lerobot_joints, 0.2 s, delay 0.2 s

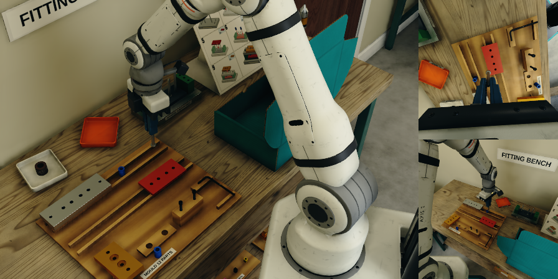R joints 28 27 113 1 40 102, 487 -226 1040, 1 1 -100, -76 65 0, 6. Torso joints 611. Base. Camera 137 646 1913, 17 -69 -70, -97 -23 0
{"j1.pos": 28.1, "j2.pos": 26.7, "j3.pos": 112.9, "j4.pos": 0.9, "j5.pos": 40.2, "j6.pos": 102.0, "grip.pos": 6, "t1.pos": 610.5, "forward.pos": 0.0, "left.pos": 0.0, "turn_left.pos": 0.0}

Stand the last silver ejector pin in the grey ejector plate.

{"j1.pos": 35.9, "j2.pos": 34.2, "j3.pos": 98.8, "j4.pos": 0.3, "j5.pos": 46.4, "j6.pos": 98.6, "grip.pos": 0, "t1.pos": 610.5, "forward.pos": 0.0, "left.pos": 0.0, "turn_left.pos": 0.0}
